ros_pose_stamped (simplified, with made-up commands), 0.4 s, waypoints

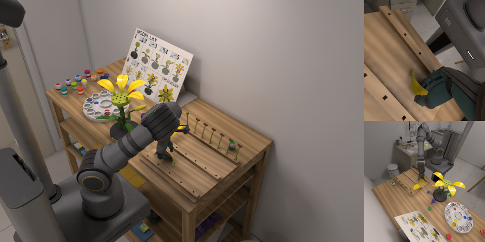R 406 60 39, 47 7 -88, -88 -3 -47, 18, tips 13 24 104, 18 54 105, 3 55 105. Base. Camera -238 -669 1022, 54 55 -64, 71 -70 0
pose: {position: {x: 0.4060, y: 0.0596, z: 0.0391}, orientation: {x: -0.701, y: 0.670, z: -0.149, w: 0.195}}
gripper: {position: 0.0178}
thumb: {thumb_x: 0.0128, thumb_y: 0.0243, thumb_z: 0.1043}
index: {index_x: 0.0176, index_y: 0.0544, index_z: 0.1054}
middle: {middle_x: 0.0035, middle_y: 0.0549, middle_z: 0.1054}
base: {forward: 0.0000, left: 0.0000, turn_left: 0.000}

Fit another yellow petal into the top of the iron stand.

gripper: {position: 0.0000}
thumb: {thumb_x: 0.0145, thumb_y: 0.0397, thumb_z: 0.1006}
index: {index_x: 0.0177, index_y: 0.0449, index_z: 0.1029}
middle: {middle_x: 0.0035, middle_y: 0.0449, middle_z: 0.1013}
base: {forward: 0.0000, left: -0.0002, turn_left: 0.000}
